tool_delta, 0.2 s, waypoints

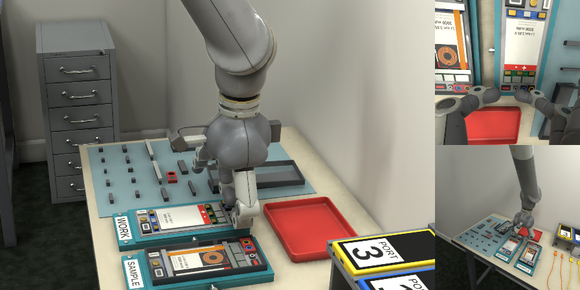R 34 559 918, -1 100 6, -25 -6 97, 22, tips 0 -24 158, 30 124 158, 0 21 160, -30 125 157. Base. Camera 590, 1 44 90, 100 -1 0

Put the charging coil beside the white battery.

R496517491501500500509t500495500i500501499m500504500r500500500 B500500500
